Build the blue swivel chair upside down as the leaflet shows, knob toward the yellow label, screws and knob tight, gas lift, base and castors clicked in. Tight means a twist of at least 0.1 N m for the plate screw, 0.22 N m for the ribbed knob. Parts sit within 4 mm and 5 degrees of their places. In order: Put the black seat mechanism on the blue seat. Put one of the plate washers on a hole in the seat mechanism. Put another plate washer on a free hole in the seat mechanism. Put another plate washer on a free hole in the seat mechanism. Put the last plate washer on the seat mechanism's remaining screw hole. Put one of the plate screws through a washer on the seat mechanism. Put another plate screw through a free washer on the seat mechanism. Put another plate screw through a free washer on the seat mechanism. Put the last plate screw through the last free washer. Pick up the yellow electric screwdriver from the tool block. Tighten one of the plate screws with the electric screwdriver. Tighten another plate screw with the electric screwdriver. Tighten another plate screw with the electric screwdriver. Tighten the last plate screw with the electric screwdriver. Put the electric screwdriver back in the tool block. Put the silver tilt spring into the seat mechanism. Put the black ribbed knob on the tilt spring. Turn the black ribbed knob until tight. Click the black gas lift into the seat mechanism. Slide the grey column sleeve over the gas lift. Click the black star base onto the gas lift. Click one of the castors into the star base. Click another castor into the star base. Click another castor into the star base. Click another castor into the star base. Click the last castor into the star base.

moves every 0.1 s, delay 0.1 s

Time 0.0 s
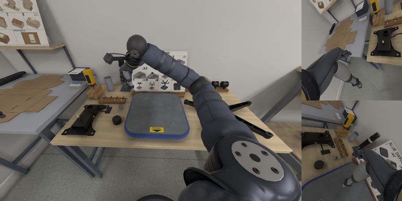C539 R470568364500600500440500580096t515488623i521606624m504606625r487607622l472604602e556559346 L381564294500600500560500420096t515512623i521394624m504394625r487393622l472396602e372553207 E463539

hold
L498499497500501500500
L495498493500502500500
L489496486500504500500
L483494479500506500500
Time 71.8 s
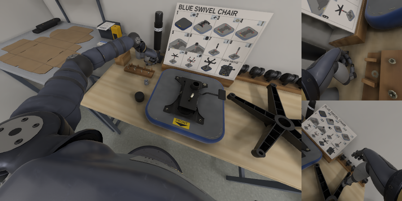C557 R632549304501594535501465594094t515492624i521601625m504601625r487602622l473599605e636551195 L502619404497599512405501468002t518467606i519442607m506457571r490460563l479461557e429567333 E521557

Lm500500497l500500498
Lm500500497r500500497l500500498
L499502500m500500497l500500498
L499501500
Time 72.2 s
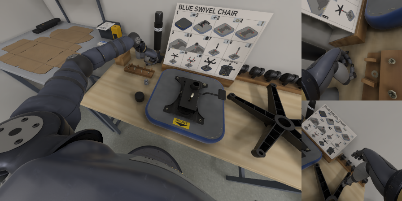C557 R632549304501594535501465594094t515492624i521601625m504601625r487602622l473599605e636551196 L502619404497599512405501468002t517467606i518442607m506457567r490460560l479461554e429567333 E521557

L499498500m500499498r500499498l500499498
L499495500
L498491498i501503499m500499499l500499499
L497486496500499500500t500498499i500502500r500499499
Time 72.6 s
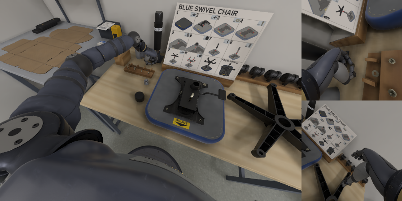C557 R632549304501594535501465594094t515492624i521601625m504601625r487602622l473599605e636551195 L501617403496599512405500468000t517464605i519444606m506456565r490459558l478460552e428567332 E521557

L495480493500498500500t500499501i500501502m500501509r500501508l500502507e488487499
L494474489500498500500t500498502i500503502
L495469482500497500500t500497501i500504501
L498468476500496500500t500496501
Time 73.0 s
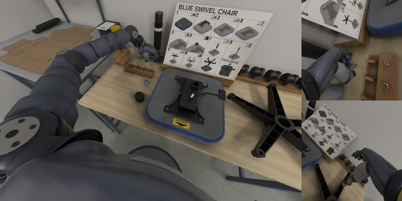C557 R632549304501594535501465594094t515492624i521601625m504601625r487602622l473599605e636551195 L499608399496599512406500466000t518462606i519447608m506457573r490460565l478461559e423562332 E521557

L500479483500497500500t500496500
L500493493t500498498i500503498
Lt501498498i501504498m500500498r500500498l501499498
Lm500500497r500500497
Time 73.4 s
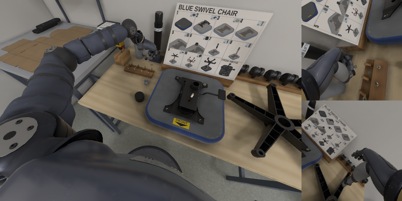C557 R632549304501594535501465594094t515492624i521601625m504601625r487602622l473599605e636551195 L499601393496599512407500462000t517460607i519448608m507457573r490460566l478461559e418559330 E521557

Lt500498499m500500497l501500497
L500500501r500500498l500500498
L501502505500501500500t500502499i500497499m499500500r499500500l500500499
L502506510500502500500t500508501i498489500m500500502r500500502l500500502
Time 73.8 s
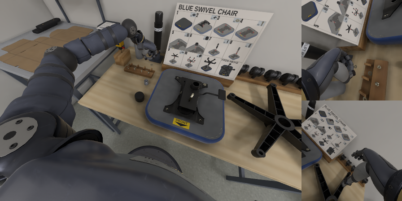C557 R632549304501594535501465594094t515492624i521601625m504601625r487602622l473599605e636551195 L499601394496599512407500462000t517460606i519449608m507457570r490460562l479461556e418559330 E521557

L503511514500503500500t500512501i498485500r500499503l500500502
L504515516500503500500t500511502i498488500m500500502r500500502
L505517516500503500500m500500502r500500502l500500502
L504517514500503500500t500502499
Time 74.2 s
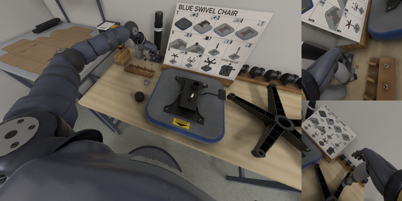C557 R632549304501594535501465594094t515492624i521601625m504601625r487602622l473599605e636551195 L501606400496599511406500466011t517472608i517434608m506457573r490460565l479461558e423561332 E521557

L503514508
L502510503
hold
hold
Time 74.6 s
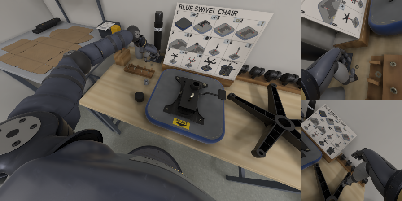C557 R632549304501594535501465594094t515492624i521601625m504601625r487602622l473599605e636551195 L502612403496599511405500469013t517473606i517433608m506457574r490460566l478461560e428564333 E521557

hold
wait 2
L500503500
L500507500
L500512501
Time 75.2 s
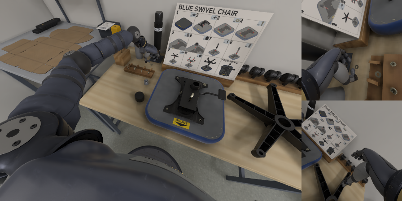C557 R632549304501594535501465594094t515492624i521601625m504601625r487602622l473599605e636551195 L502612403496599512405500468013t517473606i517433608m506457574r490460566l478461560e428564333 E521557

L500514501
L499513500
L499511500
L500508500
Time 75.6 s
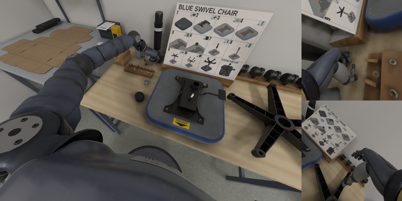C557 R632549304501594535501465594094t515492624i521601625m504601625r487602622l473599605e636551195 L502618403496599512405500469013t517473606i517433608m506457574r490460566l478461560e429567333 E521557

L500505500
hold
Li500499501
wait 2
Lt500495500i500504501
hold
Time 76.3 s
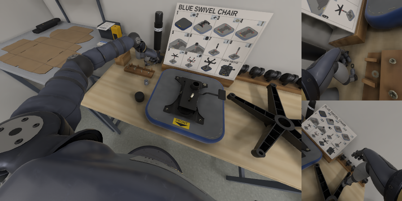C557 R632549304501594535501465594094t515492624i521601625m504601625r487602622l473599605e636551195 L502619404497599512405501468012t517473606i518434607m506457574r490460566l478461560e429568333 E521557

Li500504501
Lt500498500i500504501
Li500504501
Lt500498500i500504501
Lt500497500i500504500
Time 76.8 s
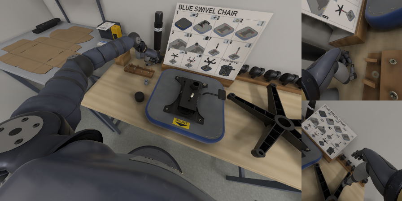C557 R632549304501594535501465594094t515492624i521601625m504601625r487602622l473599605e636551195 L502619404497599512405501468004t517467606i518440607m506457574r490460566l478461560e429568333 E521557

Lt500497500i500505500
Lt500501500i500501500
Lt500499498i500502499m500500499r500500499l500500499
Lt501497498i501503498m500500497r500500497l501500497
Li501504499
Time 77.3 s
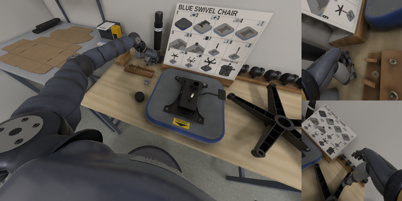C557 R632549304501594535501465594094t515492624i521601625m504601625r487602622l473599605e636551195 L502619404497599512405501468002t517467606i518441607m507457573r490460566l478461559e429568333 E521557

Lm500500497r500500497l501499497
Lm500500497r500500497l500500498
Lt500496498m500500497r500500497l500500498
Lm500500497r500500497l500500498
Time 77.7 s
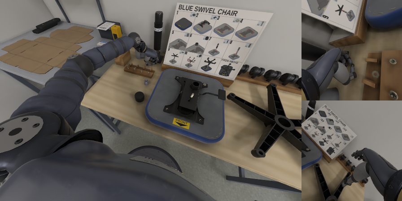C557 R632549304501594535501465594094t515492624i521601625m504601625r487602622l473599605e636551195 L502619404497599512405501468002t518467606i519441607m507457569r490460562l479460555e429568333 E521557

hold
Lm500499497r500499498l500499498
L499502499
L499500499
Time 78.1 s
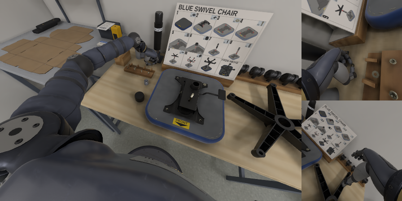C557 R632549304501594535501465594094t515492624i521601625m504601625r487602622l473599605e636551195 L502619404497599512405501468003t518467606i519441607m507456566r490459559l479460553e429568333 E521557

L499498500r499499499l500499499
L499494499
L499488497500499501500
L497482493500498501500e490489499
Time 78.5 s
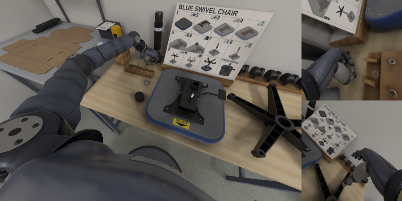C557 R632549304501594535501465594094t515492624i521601625m504601625r487602622l473599605e636551195 L502617403496599512405500468003t518467606i519441608m507456565r490458558l478459552e429567332 E521557

L495476489500496500500e484485498
L495470483500494499500
L495467477499493500500
L499467472499493500500
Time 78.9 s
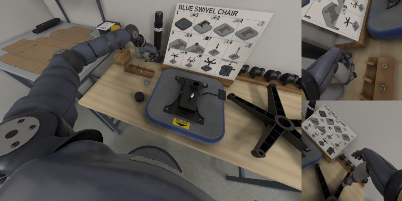C557 R632549304501594535501465594094t515492624i521601625m504601625r487602622l473599605e636550195 L500606397495599511408500462003t518466606i519441608m507456565r490458558l478459552e422562331 E521557

L507470468500493500500
L515477464500494500500
L522485461499495500500
L529490461499496500500
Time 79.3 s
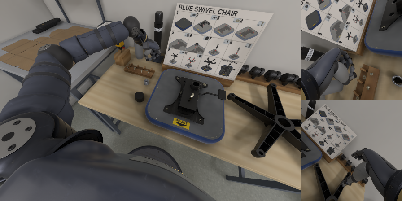C557 R632549304501594535501465594094t515492624i521601625m504601625r487602622l473599605e636550195 L504595383494599511412500453003t518466606i519441608m507456565r490458558l478459552e415556329 E521557

L533494461500497500500e515492507
L536497463500497500500
L538500466
L540503471499498500500
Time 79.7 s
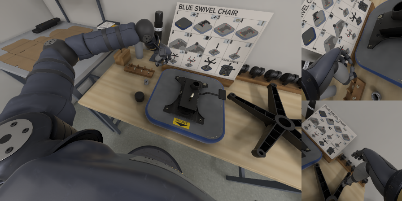C557 R632549304501594535501465594094t515492624i521601625m504601625r487602622l473599605e636551196 L518592366494599511414500448003t518466606i519441608m507456565r490458558l478459552e421553332 E521557

L540506477499498500500
L536509484500498500500
L529510490500498500500
L521509495
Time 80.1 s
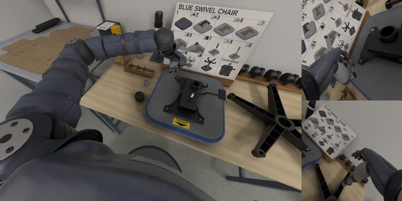C557 R632549304501594535501465594094t515492624i521601625m504601625r487602622l473599605e636551196 L535595358493599510416500446003t518466606i519441608m507456565r490458558l478459552e435555336 E521557

L512508498
L505505499
hold
L500500500
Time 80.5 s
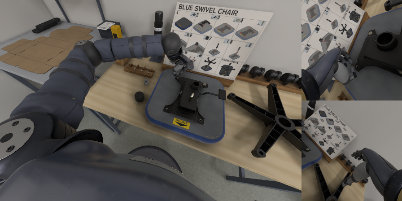C557 R632549304501594535501465594094t515492624i521601625m504601625r487602622l473599605e636551196 L540598357493599510416500445003t518466606i519441608m507456565r490458558l478459552e442557337 E521557

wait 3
L499502500
L499506500
L500510500e500500500
L500512500e500501500
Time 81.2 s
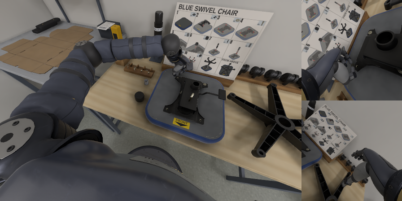C557 R632549304501594535501465594094t515492624i521601625m504601625r487602622l473599605e636551196 L539599357493599510416500445003t518466606i519441608m507456565r490458558l478459552e441557337 E521557

L499511500501499500500t500498499i500503499r500499499e498506499
L499510499t500498500e499507499
L500507499t500498502i500503502m500501510r500502509l501502508
L500504500t499498502i500503502
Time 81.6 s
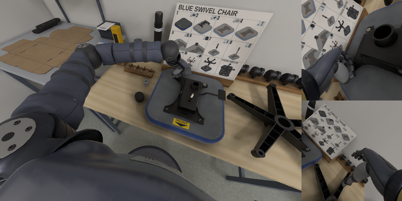C557 R632549304501594535501465594094t515492624i521601625m504601625r487602622l473599605e636550195 L539604357493599511417500445000t518462604i519446606m507456565r490458557l478459552e441559336 E521557

Lt499497501r500501507
Lt500496500
Lt500499499i500502499
L500501500t501498499i501504498m500499498r500500498l500500498
L500499500t501499499i501503498m500500498
L500497500t500503500i500497499l500500499
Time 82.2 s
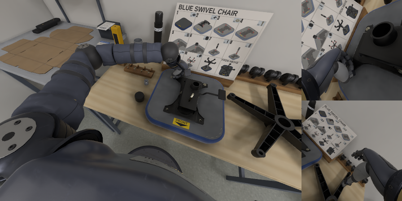C557 R632549304501594535501465594094t515492624i521601625m504601625r487602622l473599605e636551195 L539605357493599511417500445000t517460606i519448608m507457574r490460566l479461559e441560336 E521557

L500495500t499509500i498489500m500500501r500500501l500500501
L500492500t500512500i498485500
L499489500500499500500
L498487500499497499500t500505500r500500501
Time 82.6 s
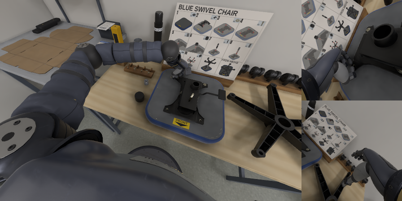C557 R632549304501594535501465594094t515492624i521601625m504601625r487602622l473599605e636551195 L539603357493599511417500445005t517468606i518439608m507457573r490460565l478461559e441559336 E521557

L496485500498495498500
L493485501497493498500
L491488501496490498500
L489494501496489497500
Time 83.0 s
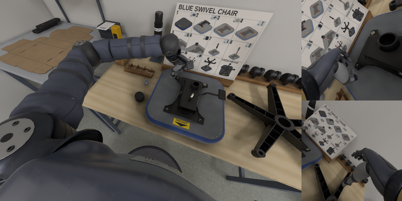C557 R632549304501594535501465594094t515492624i521601625m504601625r487602622l473599605e636551195 L538597357495600508421500439013t517473606i517433608m507456574r490460566l478461559e440556336 E521557

L488500500496489496500
L490504500496491497500
L492506500498494498500
L496507500499497499500
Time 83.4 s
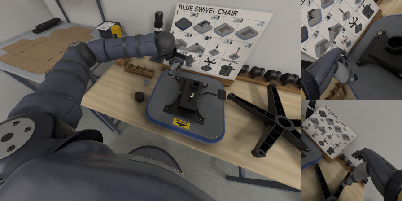C557 R632549304501594535501465594094t515492624i521601625m504601625r487602622l473599605e636551195 L533596357499600501431500427013t517473606i517433608m507456574r490460566l478461559e436557336 E521557

L498506500
hold
hold
L500500500
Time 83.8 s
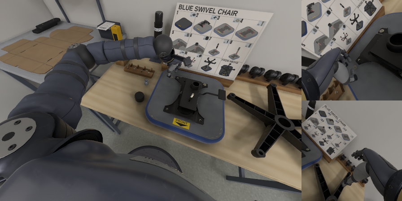C557 R632549304501594535501465594094t515492624i521601625m504601625r487602622l473599605e636551195 L532598356500600500433500426013t517473606i517433608m507456574r490460566l478461559e435559335 E521557

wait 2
L500503501500499500500
L499506502
L499511503
L499514503
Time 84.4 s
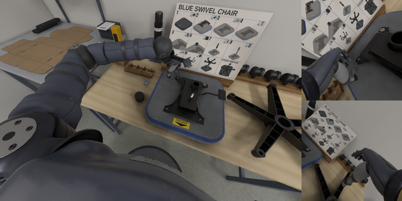C557 R632549304501594535501465594094t515492624i521601625m504601625r487602622l473599605e636551195 L532600357500600500434500425013t517473606i517433608m507456574r490460566l478461559e435559335 E521557

L499514502e497504499
L499511501e499500500
L499507500e500501500
L500504499
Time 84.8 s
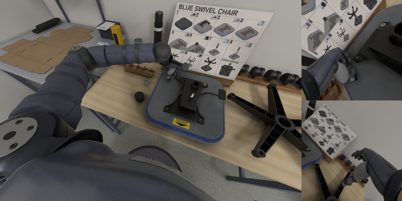C557 R632549304501594535501465594094t515492624i521601625m504601625r487602622l473599605e636550195 L532605358500600500434500425013t517473606i517433608m507456574r490460566l478461559e434561335 E521557

L500502499
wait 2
Lt500495500i500504500
hold
Li500504501
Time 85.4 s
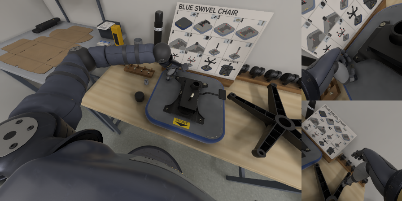C557 R632549304501594535501465594094t515492624i521601625m504601625r487602622l473599605e636551196 L532606358500600500434500425012t517472606i518434607m507456574r490460566l478461559e434561335 E521557

Li500504501
Li500504500
Lt500498500i500505500
Lt500497500i500505500
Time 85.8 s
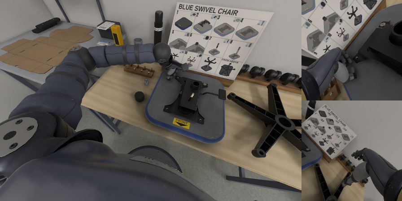C557 R632549304501594535501465594094t515492624i521601625m504601625r487602622l473599605e636551196 L532606358500600500434500425005t517468606i518439607m507456574r490460566l478461559e434561335 E521557

Lt500497500i500499500
Lt500500499i500501500
Lt501498498i501503498m500500499r500500498l501500499
Lm500500497r500500497l501500497
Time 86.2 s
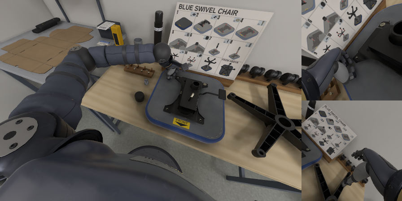C557 R632548304501594535501465594094t515492624i521601625m504601625r487602622l473599605e636551196 L532606358500600500434500425002t517466606i518440607m507456574r490460566l478461559e434561335 E521557

Lt501497499i501504499r500500497
Lm500500497r500500497l500500497
Li500504499m500500497r500500497
Lm500500497r500500497l500500498
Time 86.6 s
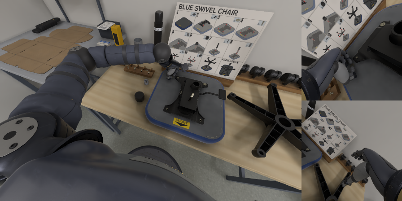C557 R632548304501594535501465594094t515492624i521601625m504601625r487602622l473599605e636551196 L532606358500600500434500425003t518467606i519441607m507456571r490460563l479460556e434561335 E521557

L499502500m500500497r500500497l500499498
L499503500
Lm500500497r500499498l500499498
hold
hold
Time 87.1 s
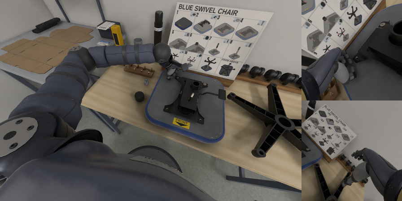C557 R632548304501594535501465594094t515492624i521601625m504601625r487602622l473599605e636551196 L532606358500600500434501425003t518467606i518441607m507456566r490460559l478459553e434561335 E521557

Lm500499499r500498499
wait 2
Lt500494497i501506497
Lt500493497i501508497l500499499
Lm500500499r500499499
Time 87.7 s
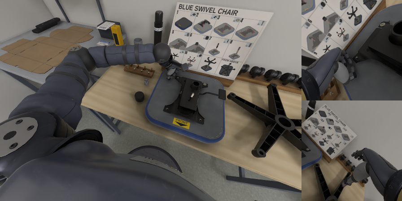C557 R632549304501594535501465594094t515492624i521601625m504601625r487602622l473599605e636551196 L532606358500600500434501425003t518467606i518441607m507455564r490458557l478459552e434561335 E521557

Lt501492496
L499504500
hold
L499503500
L499501500t500494497i501506497r499500499
L499499500
L499496500t500495498i501505498
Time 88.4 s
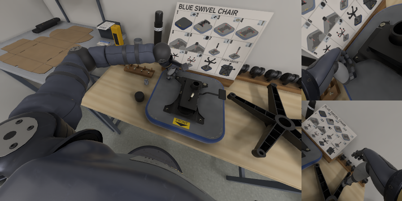C557 R632549304501594535501465594094t515492624i521601625m504601625r487602622l473599605e636551196 L532606358500600500434500425003t517467606i518441608m507455563r490457556l478458551e434561335 E521557

L500492500t500496498i501504498
L500490500t500498499i500503499m500500501r500500501l501501501
L500490500m500500503r500501502l501501502
L500489500r500501503
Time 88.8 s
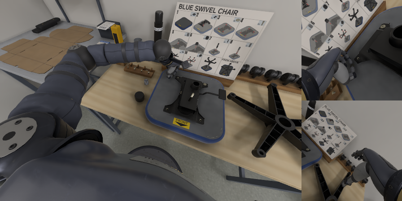C557 R632548304501594535501465594094t515492624i521601625m504601625r487602622l473599605e636551196 L531602358500600500434500425003t517467607i518441608m507455564r490457557l478459552e434560335 E521557

L500489500m500501503l501501502
L500493500r500501502
L500497500
hold
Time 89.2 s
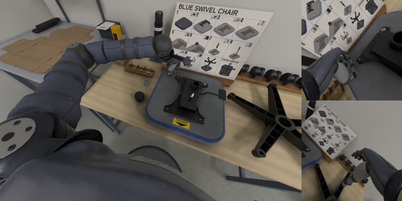C557 R632548304501594535501465594094t515492624i521601625m504601625r487602622l473599605e636551196 L531599358500600500434500425002t517467607i518441608m507456567r490459560l479460554e434558335 E521557

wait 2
L501498500500502500500
L503496500500504500500
L506494499500506500500
L509494497500508500500
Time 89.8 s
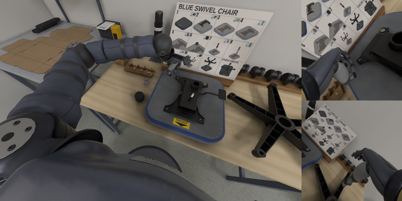C557 R632549304501594535501465594094t515492624i521601625m504601625r487602622l473599605e636551196 L532598358500600500432500427002t517467607i518441608m507457567r490459560l479460554e434558335 E521557

L512495497500511500500
L513497497500512500500
L511500497500510500500
L509503498500508499500
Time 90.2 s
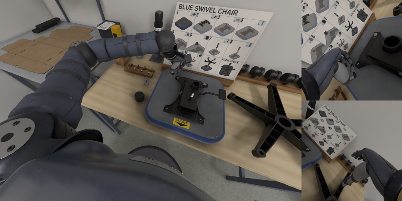C557 R632549304501594535501465594094t515492624i521601625m504601625r487602622l473599605e636551196 L537596357500600500422500438002t517467607i518441608m507457567r490459560l479460554e437557336 E521557

L505505499500505499500
L502505500500502500500
L500503500500501500500
L500501499
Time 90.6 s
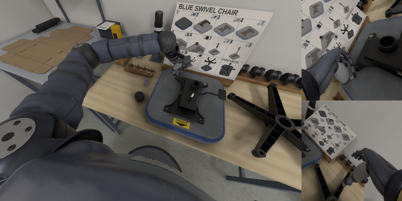C557 R632549304501594535501465594094t515492624i521601625m504601625r487602622l473599605e636551196 L539598356500600500417500445002t517467607i518441608m507457567r490459560l479460554e439558336 E521557

hold
hold
hold
L500503500
L500506500
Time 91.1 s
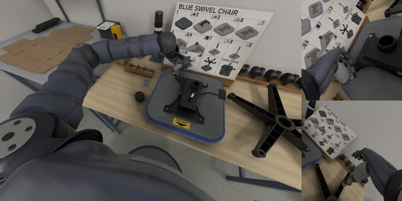C557 R632549304501594535501465594094t515492624i521601625m504601625r487602622l473599605e636551196 L539598356500600500416500445002t517467607i518441608m507457567r490459560l479460554e439559336 E521557

L500509500
L500512500500500501500
L500512500
L500509500
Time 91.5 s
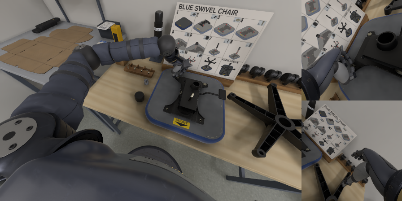C557 R632549304501594535501465594094t515492624i521601625m504601625r487602622l473599605e636551196 L539602356500600500417500445002t517467607i518441608m507457567r490459560l479460554e439560336 E521557

L500506500e500498500
L500504500e500498500
hold
hold
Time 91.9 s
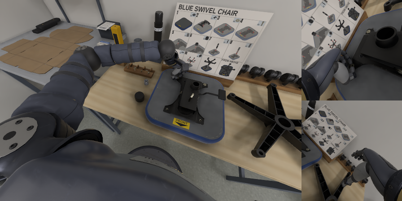C557 R632549304501594535501465594094t515492624i521601625m504601625r487602622l473599605e636551195 L540605356499600500417500445002t517467607i518441608m507457567r490459560l479460554e439561336 E521557

hold
Lt500499499i500501499
Lt500499500i500500501
Lt500502500i500498500
Lt500504501i500497500
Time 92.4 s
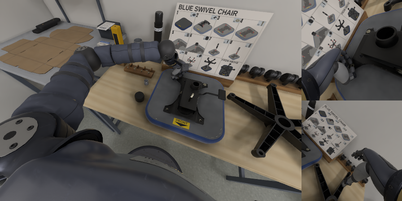C557 R632549304501594535501465594094t515492624i521601625m504601625r487602622l473599605e636551195 L540605356499600500417500445003t517467607i518441608m507457567r490459560l479460554e439561336 E521557

Lt500504500i499495500
Lt500502500i499496500m500500501r500500501l500500501
hold
Li500498500m500500501
